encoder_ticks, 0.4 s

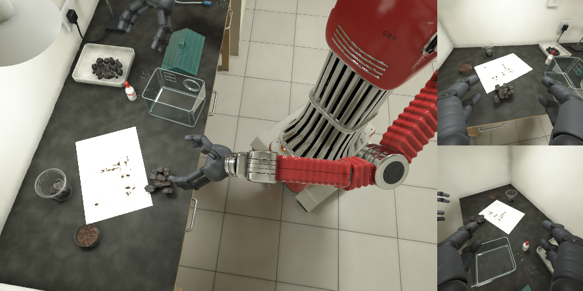R joints 52 53 -15 104 -118 74 -83, 658 -371 1066, 79 25 -56, 30 -95 0, 109, tips 18 -62 146, 18 63 147, -18 63 147, -18 -63 147. L joints 68 14 -45 67 -109 52 -114, 760 -17 959, 51 -71 -49, -81 -59 1, 107, tips 18 61 147, 18 -61 146, -18 -61 146, -18 61 146. Torso joints 366. Camera 887 331 1808, -24 -35 -90, -81 59 -1
2639,2650,1874,3228,701,2889,1104,109,18,-62,146,18,63,147,-18,63,147,-18,-63,147,2824,2210,1537,2807,803,2641,751,107,18,61,147,18,-61,146,-18,-61,146,-18,61,146,366

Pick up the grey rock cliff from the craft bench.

2641,2648,1871,3224,699,2887,1103,110,18,-63,146,18,63,147,-18,63,147,-18,-63,147,2840,2173,1525,2736,777,2610,756,107,18,62,147,18,-62,146,-18,-62,146,-18,62,146,366
